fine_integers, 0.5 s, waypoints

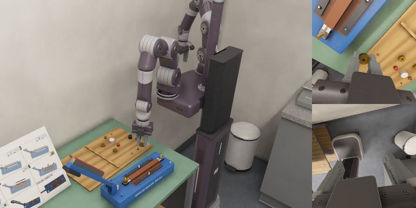R 303 -279 252, 0 0 -100, 0 -100 0, 94. L 23 424 122, 1 0 -100, 88 47 1, 22. Base. Camera -810 1409 1127, 52 -68 -51, -77 -63 5
30323,-27898,25241,-31407,-3,28,9400,2335,42380,12243,16181,26796,45,2249,0,0,0

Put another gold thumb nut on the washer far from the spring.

30266,-27917,25258,-31409,-2,16,9400,-7739,39703,14667,13024,28526,-59,1760,11,-2,-3
